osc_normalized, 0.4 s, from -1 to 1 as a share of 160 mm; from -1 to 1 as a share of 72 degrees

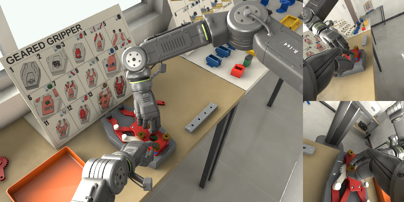R 490 -95 76, 0 0 -100, -82 57 0, 14, tips 13 26 105, 20 53 105, 5 52 106, -8 34 54, -18 33 48. L 428 8 63, -15 -29 -94, -40 89 -21, 0, tips 27 -65 79, 24 -92 102, 4 -33 53, -8 -32 49, -19 -32 46. Base. Camera 200 315 701, 40 -57 -72, -81 -59 1

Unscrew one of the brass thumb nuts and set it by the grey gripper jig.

[-0.001, 0.001, 0.013, -0.005, -0.001, -0.449, 0.35, -0.001, -0.036, 0.000, 0.000, 0.034, 0.002, 0.000, 0.042, 0.002, 0.000, 0.000, 0.007, 0.001, 0.000, 0.006, 0.000, 0.000, 0.000, 0.000, 0.000, 0.000, 1.00, 0.000, 0.000, 0.000, 0.000, 0.000, 0.000, 0.000, 0.000, 0.000, 0.000, 0.000, 0.000, 0.000, 0.000, 0.000, 0.000, 0.000, 0.000]
